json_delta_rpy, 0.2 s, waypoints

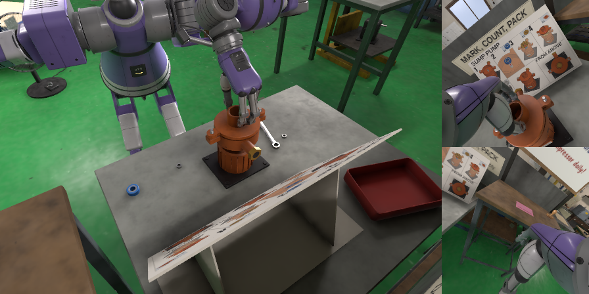R 420 -434 217, 0 0 -100, 100 0 0, 96, tips 15 -12 123, 21 106 124, 4 106 125, -13 107 122. L 522 169 167, 0 0 -100, -98 -20 0, 38, tips 16 -19 124, 24 -72 126, 6 -72 125, -10 -42 56. Base. Camera 959 -34 550, -66 24 -71, 36 93 -2

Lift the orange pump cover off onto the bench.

{"right": {"position": {"x": -0.7, "y": -0.2, "z": 0.2}}, "left": {"position": {"x": 0.1, "y": -0.1, "z": 21.6}, "rotation": {"roll": -0.1, "pitch": -0.2, "yaw": 0.0}, "grip": 0.24, "thumb": {"thumb_x": 2.0, "thumb_y": -31.0, "thumb_z": -9.0}, "index": {"index_x": -2.1, "index_y": 16.0, "index_z": -4.5}, "middle": {"middle_x": 0.0, "middle_y": 15.0, "middle_z": -5.5}, "ring": {"ring_x": 0.0, "ring_y": -1.0, "ring_z": -1.0}}, "base": {"forward": -0.1, "left": 0.0, "turn_left": 0.0}}
